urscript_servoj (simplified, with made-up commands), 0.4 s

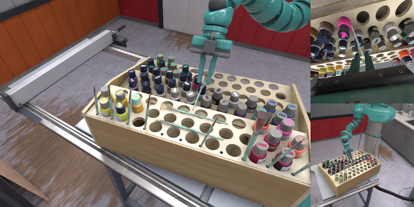R joints 29 22 -34 14 -3 -36 141, 719 118 196, 20 52 -83, -94 35 -1, 15. Torso joints 713. Camera 827 628 609, 6 -71 -70, -100 -3 -6
servoj([0.5014, 0.3842, -0.5990, 0.2436, -0.0536, -0.6284, 2.4574])
rq_move(220)
set_torso([0.713])

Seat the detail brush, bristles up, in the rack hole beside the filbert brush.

servoj([0.4740, 0.3708, -0.5889, 0.2536, -0.0855, -0.6304, 2.4434])
